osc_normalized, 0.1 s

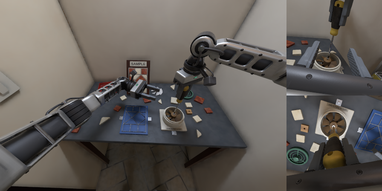R 431 -176 222, -1 2 -100, -45 89 2, 33. L 480 -65 180, -41 -91 0, -91 41 0, 60. Base. Head 0 45. Camera 121 0 525, 71 0 -71, 0 -100 0

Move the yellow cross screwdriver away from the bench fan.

[0.000, 0.000, 0.000, 0.000, 0.000, 0.000, 1.00, 0.000, 0.000, 0.000, 0.000, 0.000, 0.000, -0.10, 0.000, 0.000, 0.000, 0.000, 0.000]
